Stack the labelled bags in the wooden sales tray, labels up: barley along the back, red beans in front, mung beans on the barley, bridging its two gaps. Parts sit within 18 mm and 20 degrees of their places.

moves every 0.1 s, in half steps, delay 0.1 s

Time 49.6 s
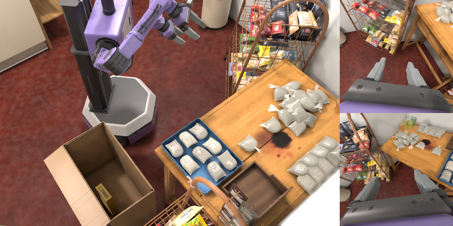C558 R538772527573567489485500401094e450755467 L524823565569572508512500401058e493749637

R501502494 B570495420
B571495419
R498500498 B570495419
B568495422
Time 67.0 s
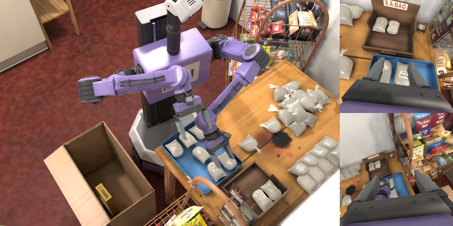C558 R528772396533567433410500456094e429755433 L562836396543570442420500441063e593764481

L392506598505502503500
L392508598505502503500e450476501
L392508598505502503500e443478498
L394508597505502503500
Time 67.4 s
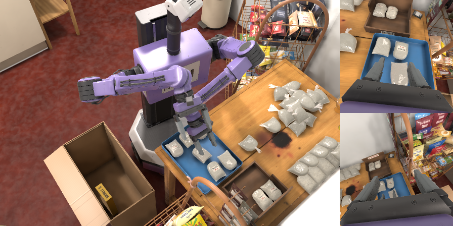C558 R528772396533567433410500456094e429755433 L544837412541571443419500442063e587759482

L398506595505502503500
L414506579504502501500
L434506560504502501500
L461504536
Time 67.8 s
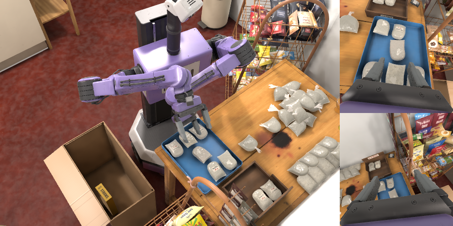C558 R528772396533567433410500456094e429755433 L528838426539573444418500442063e577757481

hold
hold
hold
hold
L507512489
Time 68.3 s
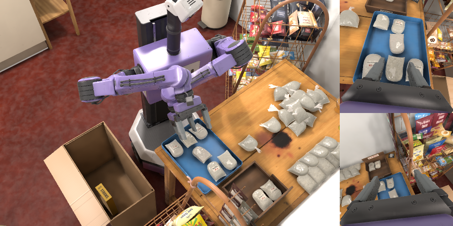C558 R528772396533567433410500456094e429755433 L525838430539574445418500443063e574757481

L513526480500500500497
L519544473500498500500
L517554475
L512554484
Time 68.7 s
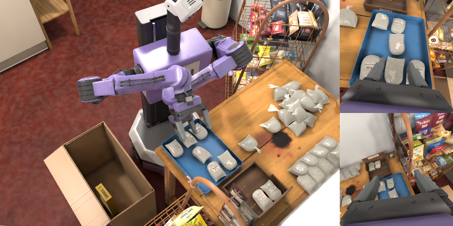C558 R528772396533567433410500456094e429755433 L527841427539574445418500443060e574758479

L507546491
L504530497
hold
hold
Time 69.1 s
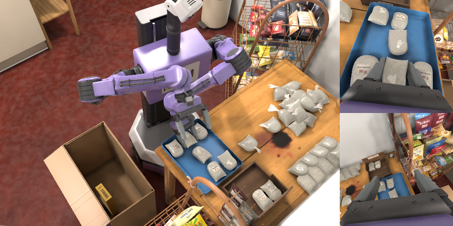C558 R528772396533567433410500456094e429755433 L528849425539574445419500442060e573763476

L500502500500500500474
L500500500
hold
hold
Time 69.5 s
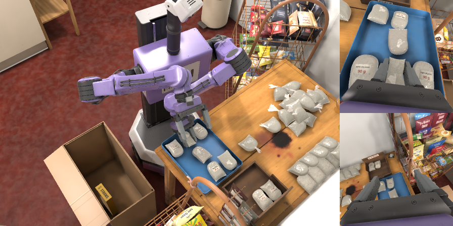C558 R528772396533567433410500456094e429755433 L528850425539574445418500442037e573763475

L500498500
L500486500
L500466500
L500436500
L500412500e515458538
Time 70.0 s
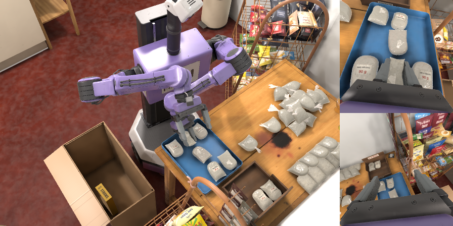C558 R528772396533567433410500456094e429755433 L528848425539574445418500442036e574762476

L500412502e513458539
L498430500
L498458500
hold
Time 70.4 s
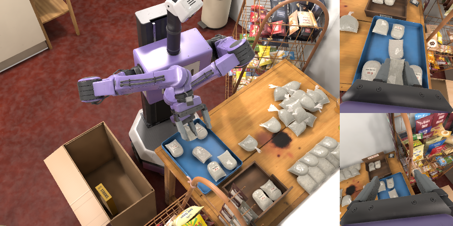C558 R528772396533567433410500456094e429755433 L528835425539574445418500442036e576756482

hold
hold
hold
R503502504503502495500 L506494497499498506500
R505506505511504488497 L513488494496496515500
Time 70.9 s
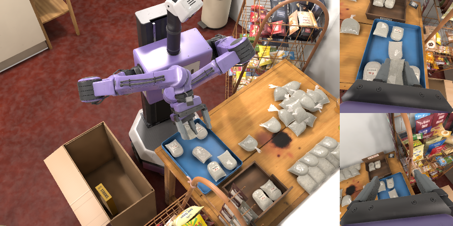C558 R528772396533567433410500456094e429755433 L528832425539574445418500442036e576755483

R510510511519506479500 L522480487494494527500
R512514514524508472500 L530472482491492536500
R515518518530510468500 L533468477490492542500
R517518520532510465496 L537464477488492546500
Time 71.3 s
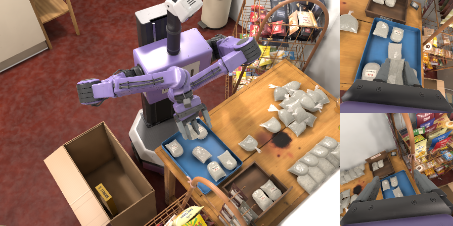C558 R529774397537569438409512459091e428757432 L531830423532576444421489440036e585756484

R517518520534510465500 L537464477488490546500
R517516520532510465500 L537462477488490546500
R517516520532512465500 L537462477488490546500
R515516520532512465496 L537460475486490546500
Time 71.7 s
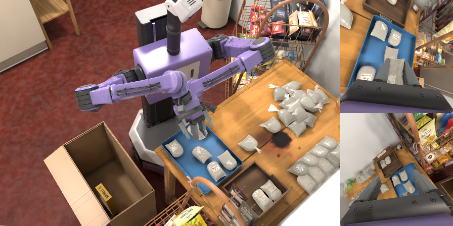C558 R532777400548571448412536469087e426762428 L537824419515579440430465437036e602761489

R515516520534510465500 L537460477488490546500
R515514518534510465500 L537460475488490546500
R517514518533510463500 L537460475488490546500
R517514518532512465495 L537458475488490546500
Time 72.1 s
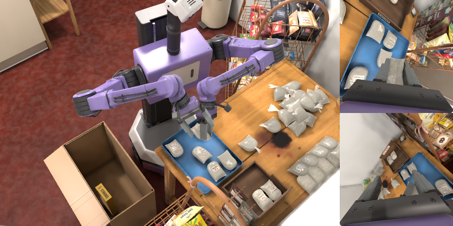C558 R535779404559569458420558483083e423768426 L543817415497576435446444437036e615769496

R517514518532512465500 L539458476488490546500
R515512518532510465500 L539458476488490546500
R515512518531510463500 L539458476486490546500
R514512516531510463496 L539456474486490546500
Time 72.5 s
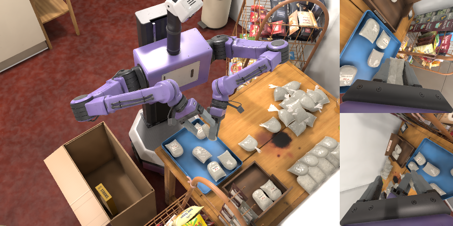C558 R537782407570563466433574501078e420774424 L549811411482569429467428439036e625778502

R515512518534510465500 L539456474488492546500
R515512518534510465500 L541456476488492546500
R515512518534510465500 L541456476488490546500
R514512516531510463496 L539456476488490546500
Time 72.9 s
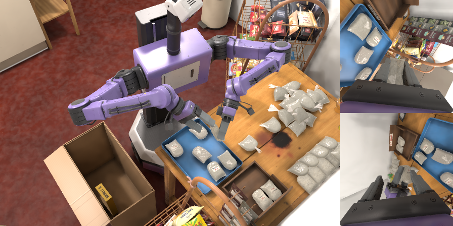C558 R540784409580554472450584519074e416780423 L556804407469557424490418443036e630786508

R514510516531510463500 L531462480489492538500
R516510514532510465500 L524472485492494529500
R528514510532510467500 L515484492
R545520504528510470500 L508492497497498508500
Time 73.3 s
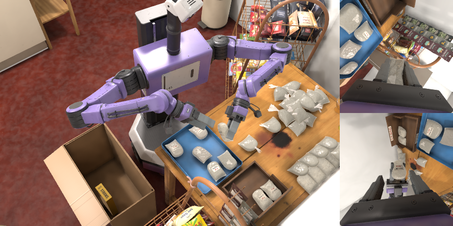C558 R542785412588541476470588538070e413785424 L561797404462544419512415448036e633792512

R564526495519506479500
R577530489510504486497
R577528485505502495497
R565522485
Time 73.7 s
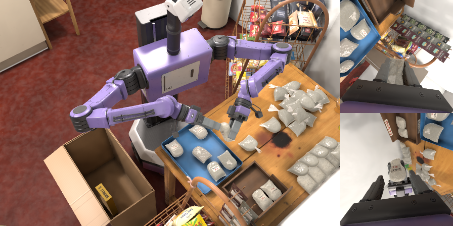C558 R551789412592532477483585550067e418786420 L562796403461542418516415449036e634793513

R541514488
R520506495
hold
hold
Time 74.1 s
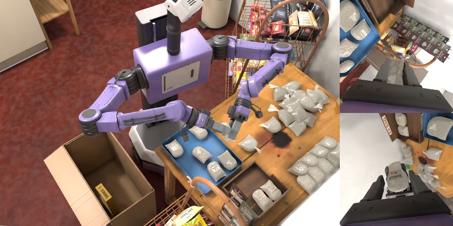C558 R560792410592531476484585551067e426786416 L563796403461542418516415449036e634793513

hold
R500500500500500500468
hold
hold
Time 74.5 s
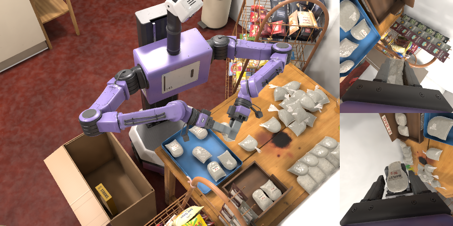C558 R560792410592531476484585551050e426786416 L562796403461542418516415449036e634793513

hold
L500500500500500500523
hold
hold
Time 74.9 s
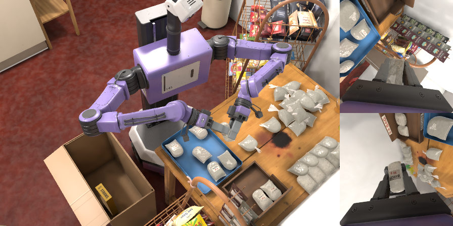C558 R560792410592531476484585551037e426786416 L563796403461542418516415449053e634793513

hold
L500500502
L506492515
R500500500498500500500 L515484534
R501504496494498503500 L533468562499502496500
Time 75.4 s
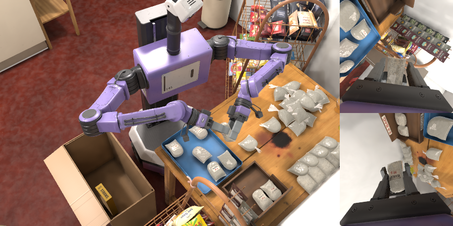C558 R560792410592531476484585551037e426786416 L563796403461542418516415449058e634793514

R505510489489496508500 L548462582501504490500
R511520478480492517500 L556468571501508478500
R516530470473488524500 L555486545502512467500
R519538463468486529500 L549504516500516460500
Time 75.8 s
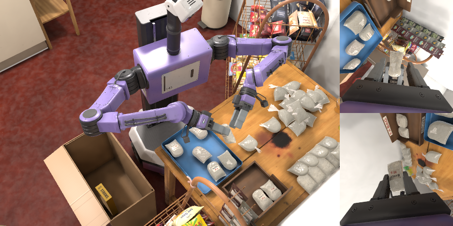C558 R561794408591534476480586546037e427785415 L569791415462543418511414449058e636792525

R518542457464486529500 L546512500500518456500
R518542457464486531500 L546516496500518454500
R519540459464486531500 L546514496500516454500
R519538459464486531500 L546514494502516453500
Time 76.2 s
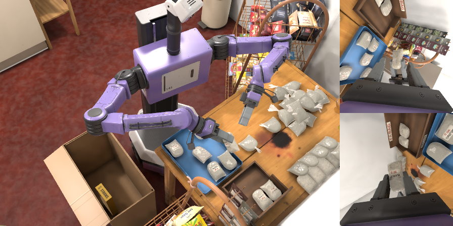C558 R564801401587544476462589527037e432782415 L577792416466552422485415450058e636791528

R519540459464486531500 L546514494502516453503
R518540457462486531500 L545514492502516453500
R518538457462486531500 L546514494500516454500
R518538457462486531500 L546512494500516454500
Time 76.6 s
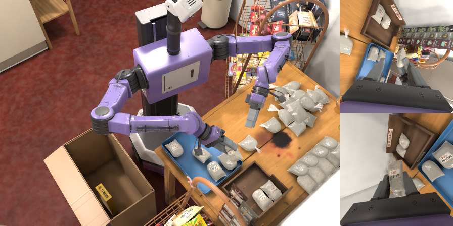C558 R567807395580554473445584505037e439778414 L585794415474561425459423452061e636789527

R516538457464486531500 L548512493500516454500
R516538457464486531500 L548512493500516454500
R516538455464486531500 L548512493500516454500
R518538457464486529500 L548512493500516454500
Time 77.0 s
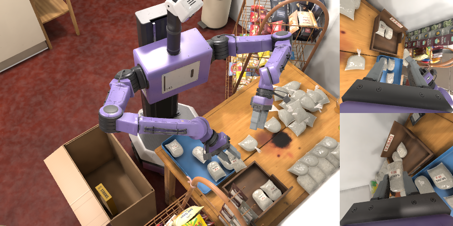C558 R570814388572561467432571483037e447776414 L593797414484566427436437457061e635787526

R518536457464486529500 L548512493500516454500
R518536457464486531500 L548512493500516454500
R518536455464486531500 L548512493500516454503
R518536455462486531500 L548510493500516454500
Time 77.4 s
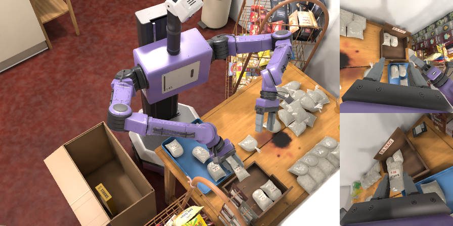C558 R573820380564566460423553464037e456774414 L601799413495569428417457464061e635786526

R516536455462486531500 L547510491502516453500
R516534457462486531500 L545510492500516454500
R518534455464486529500 L545510492500516454500
R523536448464486529500 L538508495501514462500
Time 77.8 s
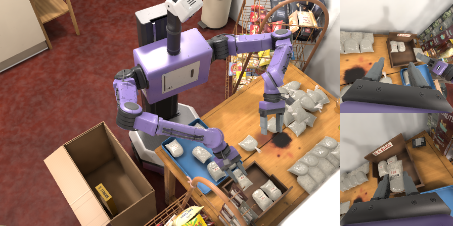C558 R576826373555567450419529448037e465773415 L609800412507569428406480472064e634784527

R532538439466486529500 L530504496500510470500
R548542425473490522500 L518502498
R561544413482494515500
R558558423
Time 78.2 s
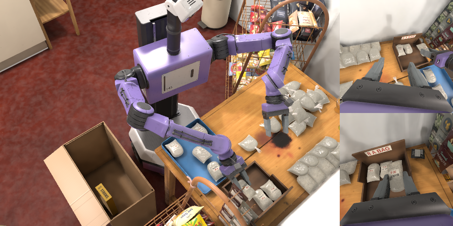C558 R582833363549565442421505439037e476776417 L614802411515567427402499479064e634784527

R543568444
R524570470
R510556486500500498514
R503536495
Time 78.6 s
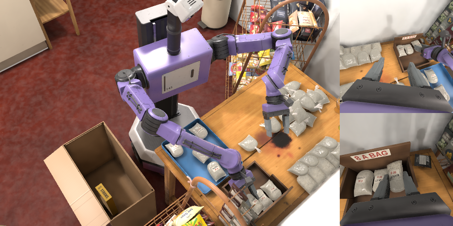C558 R590843352547565440422500438037e488788418 L615802411515567427402500479064e634784527

hold
R500512500
hold
hold
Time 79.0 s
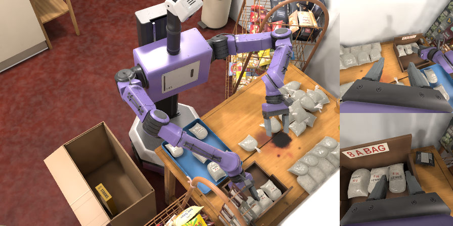C558 R590847352548564440422500438050e489791418 L614802411515567427402500479064e634784527

hold
hold
R500488500 L484508504502498500500
R498466502 L465518513502494500500
R487432512 L433532525504488499500
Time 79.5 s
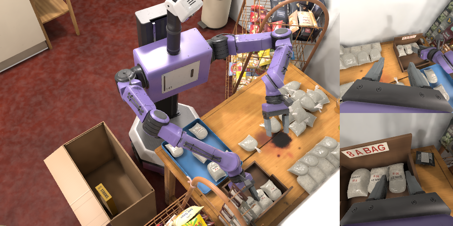C558 R590847352548564440422500438050e489791418 L614802411515567427402500479064e634784527

R473406526500502500503 L408542537504482501500
R451396539500504500500 L391550543504478501500
R434400551502506500500 L383552546505478503500
R421406557502508502500 L383556546506478503500e478472442
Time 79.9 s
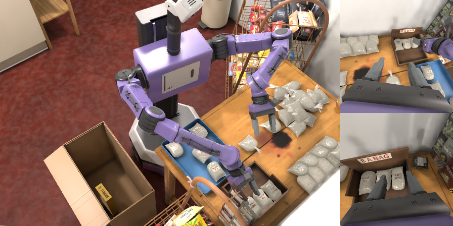C558 R587834355547564439421500438053e484782417 L601808416521569430404500470064e633782525

R417410558502508502500 L383556546506478503500e470468429
R415410560502508502500 L384556548506476503500e460464417
R413412560502508502504 L382556549506476501500
R413412560502510502500 L382556549506478501500
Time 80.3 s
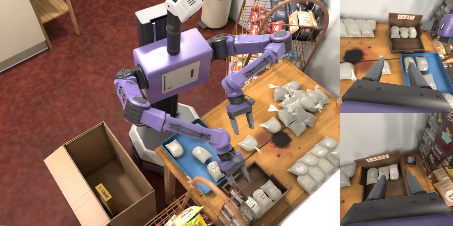C558 R574819364545564438419500442053e469767419 L582817423529571436409499458064e629776514

R413412560502510502500 L382556549506478503500
R413412560502510502500 L384554548505478503500
R415412560502510502503 L384554548505478503500
R415412560502508502500 L383554546505478503500
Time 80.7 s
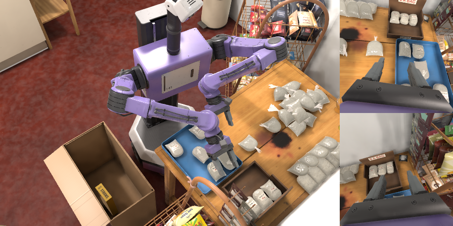C558 R560804374541565436416500446057e455757425 L562826431536573442415499447064e617770497

R415412560502508502500e422462551 L385554546506478503500
R413412560502510502500 L404546539506482503500
R413412560504510501503 L427534530504486501500
R416412562504510501500e428494534 L458518518
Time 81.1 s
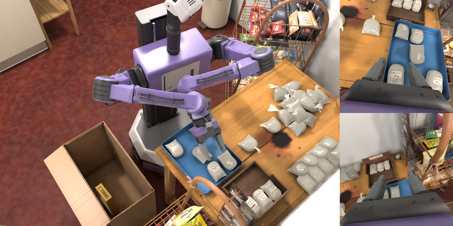C558 R546790384538565434413500450060e442751433 L543835439542575449423500436064e599769481

R421416559502508502500e434512517 L481508509
R432430548502508502500e448520503
R448448535e465518497
R469468520e481512497
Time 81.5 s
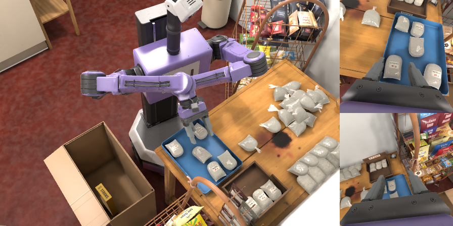C558 R532776393534566433411500454063e431751437 L538838441543576451425500434064e593769478

hold
R496496503
L500500500
hold
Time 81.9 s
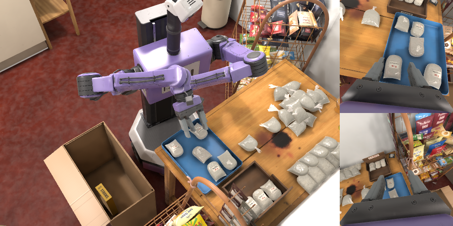C558 R528772396533567433410500455063e428753436 L538838441543576451425500434064e594770478

hold
L502514498500504500500
L505530495500508500500
L507546495500508500500
L505554495500508500500
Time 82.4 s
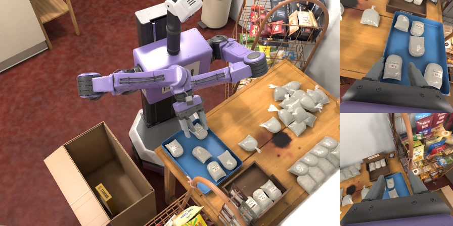C558 R528772396533567433410500456063e428753436 L538839441542576450424500435064e594771477

L504552497
L502544500
L502528500
L500514500
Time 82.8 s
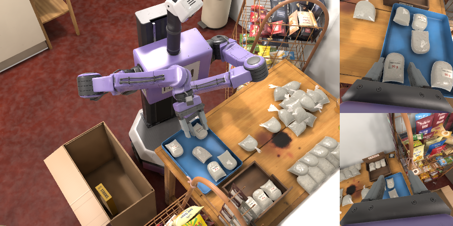C558 R528772396533567434410500456063e428753436 L539848440541576449422500438064e594775475

L500504500500500500497
L500500500500500500472
hold
L500500500
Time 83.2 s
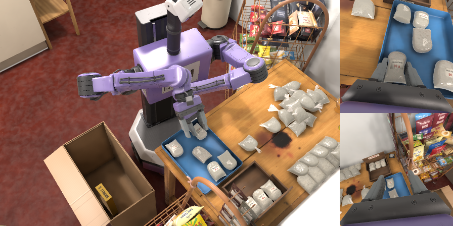C558 R528772396533567433410500456063e428753436 L539850440541576449422500438039e594776474

hold
L500498500
L500486500
L500470500
L500440500
